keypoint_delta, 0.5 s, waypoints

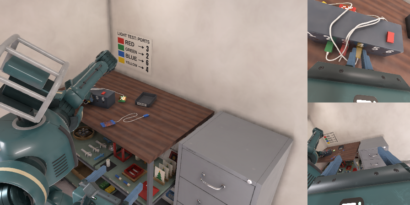R -77 538 531, 49 7 87, 87 2 -50, 110. L -368 790 1427, 27 71 65, 92 0 -39, 17. Base. Camera 842, 1 49 87, 100 -3 0

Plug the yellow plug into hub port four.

R500500500 L500500500513500495487500505
